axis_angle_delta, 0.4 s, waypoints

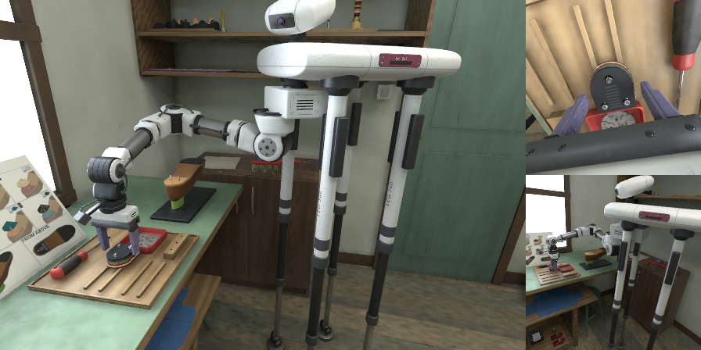R 715 110 53, 0 -1 -100, 88 -48 0, 80. Base. Camera 567 874 521, -30 -89 -35, -95 31 2

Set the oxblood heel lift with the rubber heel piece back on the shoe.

position: -0.1 0.0 -2.6; rotation: -1.00 0.07 0.04 0.5
base: 0.0 0.0 0.0
